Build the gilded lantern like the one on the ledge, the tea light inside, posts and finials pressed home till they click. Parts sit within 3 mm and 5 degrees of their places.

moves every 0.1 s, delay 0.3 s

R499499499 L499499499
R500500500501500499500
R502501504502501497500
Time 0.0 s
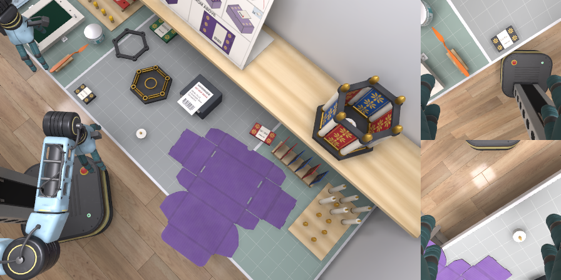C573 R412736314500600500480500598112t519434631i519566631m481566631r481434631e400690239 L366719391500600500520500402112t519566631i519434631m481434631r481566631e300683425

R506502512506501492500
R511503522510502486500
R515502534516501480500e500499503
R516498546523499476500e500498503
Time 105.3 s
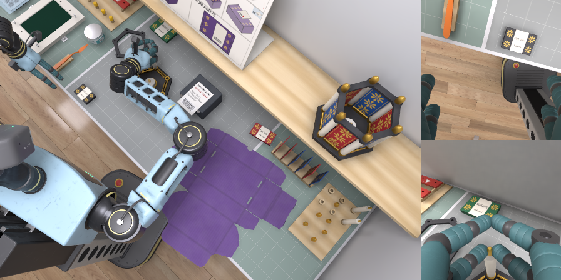C573 R448747410526550583595499470000t519494630i519507630m481508631r481489631e488712312 L359741382500600500586500450112t519566631i519434631m481434631r481566631e289704355

R501511499
R501512499
hold
hold
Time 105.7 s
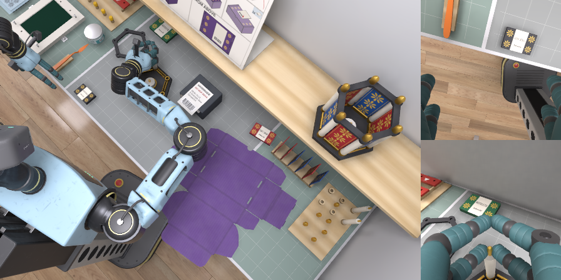C573 R448749410526549583595500470000t519494630i519507630m481508630r481490631e488714311 L358740381500600500586500450112t519566631i519434631m481434631r481566631e289704355

hold
hold
R502505500
R502500500
R502495500
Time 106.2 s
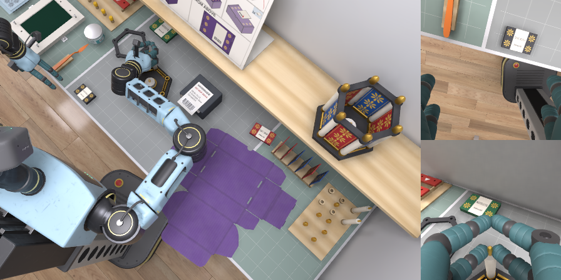C573 R448749410526549583596500470000t519494630i519507630m481508630r481490630e488714311 L358740381500600500586500450112t519566631i519434631m481434631r481566631e289704355

R501491499
hold
R500492498
hold
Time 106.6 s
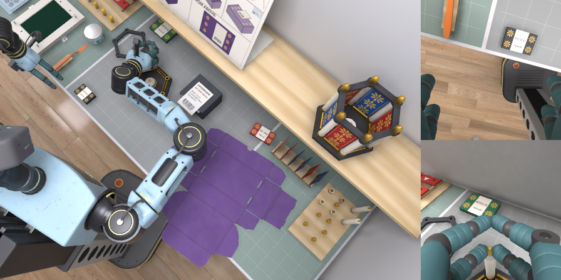C573 R448749410526551582595499470000t519494630i519507630m481508630r481489631e488713311 L358741382500600500586500450112t519566631i519434631m481434631r481566631e289704355

hold
hold
hold
R500498498t500500499i500498499m500497499r500504498
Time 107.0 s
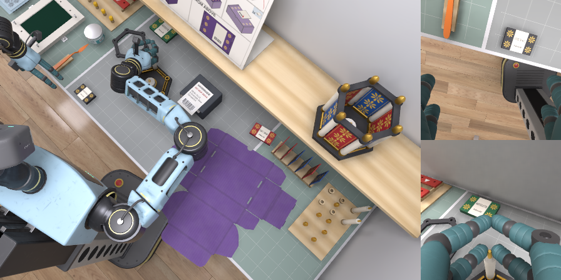C573 R448747410526550582595499470000t519494630i519507630m481508631r481489631e489712311 L359740382500600500586500450112t519566631i519434631m481434631r481566631e289704355

R500495497t500494501i500505500m500503500r500499499
R500487494t500488501i500512501m500509501r500494500
R503479488t500487501i500513501m500510500r500492500
R514475477500503500500m500509500
R527476466500506500500t500496500m500505500
R539482458500509501500
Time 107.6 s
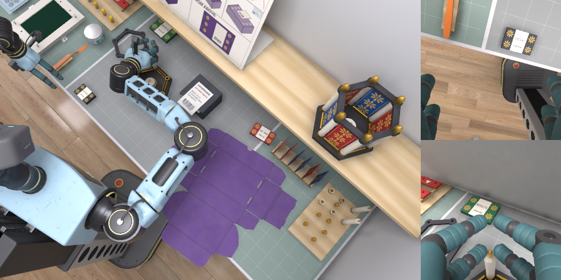C573 R448745409526550583595500470011t519486631i519513631m481512631r481487631e489712311 L359740382500600500586500450112t519566631i519434631m481434631r481566631e289704355

R548489454500510500500
R552496453500510500500e534495459
R554500452500511500500t500501500i500499500
R555502453500511500500
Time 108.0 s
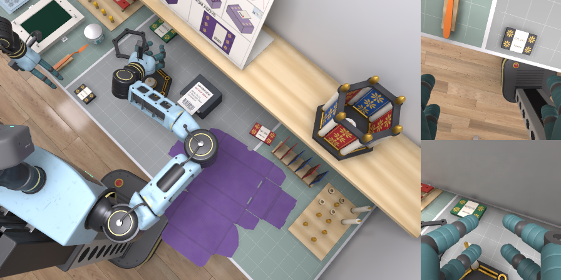C573 R457738399531550581593500465024t519480631i519520631m481519631r481481631e496708305 L359741382500600500586500450112t519566631i519434631m481434631r481566631e289704355

R556503453500511500500
R556504453499510500500
R556504453499510500500
R556505453499510500500
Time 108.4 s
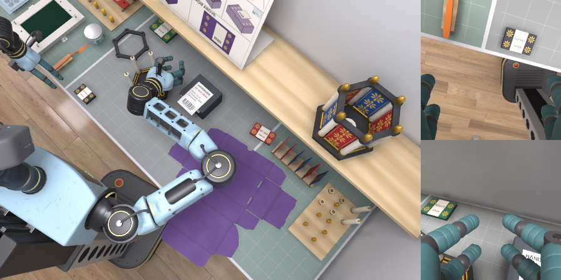C573 R474737384540550577589500454023t519481631i519520631m481519631r481481631e507707291 L359741382500600500586500450112t519566631i519434631m481434631r481566631e289704355

R556505453500510500500
R556505453500510500500
R555504453500510500500
R555503453499511500500
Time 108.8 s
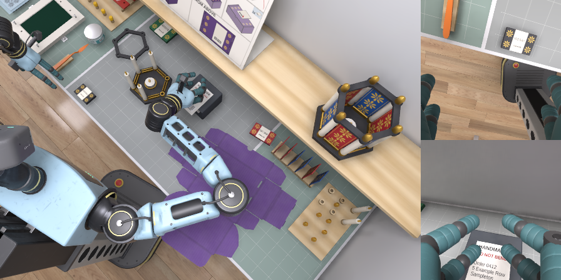C573 R493739369547550573584500445022t519481631i519519631m481519631r481481631e514708273 L359740381500600500586500450112t519566631i519434631m481434631r481566631e289704355

R554503453499511500500
R554503453500511500500
R554503453500510499500
R553502453500510499500
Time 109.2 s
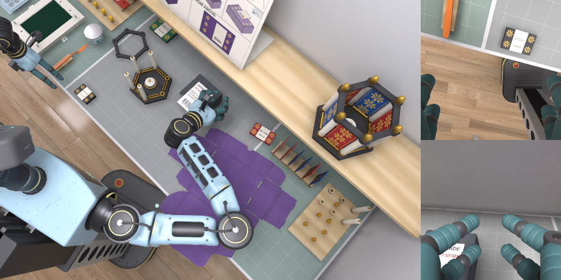C573 R511740354555550567577500436022t519481631i519519631m481519631r481481631e516709252 L359740381500600500586500450112t519566631i519434631m481434631r481566631e289704355

R553502452500510499500
R552501451500510500500
R552501451500510500500e478501459 Le499499500
R551501451500510500500e478502464
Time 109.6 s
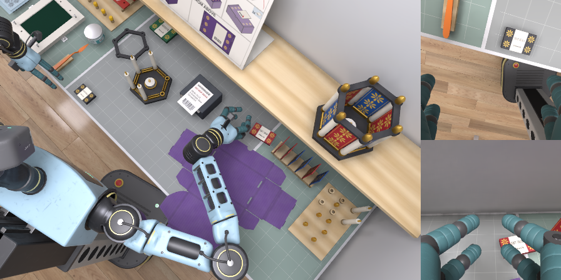C573 R531741337563550559568500427022t519481631i519519631m481519631r481481631e511709229 L359740381500600500586500450112t519566631i519434631m481434631r481566631e289704355

R551500451500510500500e479503469
R551500451500510500500e480501473
R551500450500511500500e481500477
R551500450500511500500e484500481
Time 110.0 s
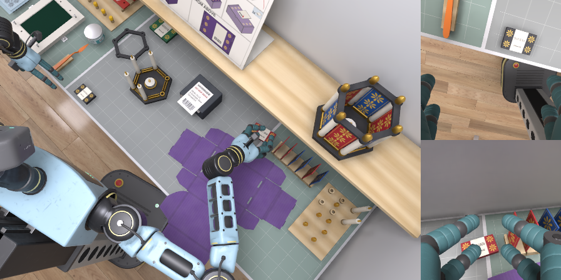C573 R548742321569550552560500420022t519481631i519519631m481519631r481481631e503709216 L359740381500600500586500450112t519566631i519434631m481434631r481566631e289704355

R551500450500510500500e486500485
R551499451500510499500e489500488
R551499451500510499500e492499492
R551499451500511499500e495499495
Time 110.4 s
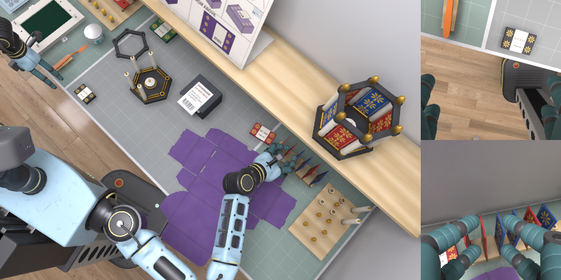C573 R563742307574550545552501414022t519481631i519519631m481519631r481481631e499709210 L359740381500600500586500450112t519566631i519434631m481434631r481566631e289704355

R551499450500511500500e497499497
R551499450500510500500e501499499
R551499451500510500500e503499503
R551500452499510499500e507499507
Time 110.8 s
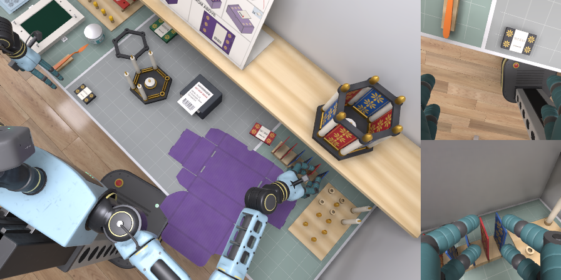C573 R583742289579550535540501409022t519481631i519519631m481519631r481481631e495709207 L359740381500600500586500450112t519566631i519434631m481434631r481566631e289704355

R551500453499510499500e510500509
R551502456500510499500
R548503459500509500500
R540503467500507500500
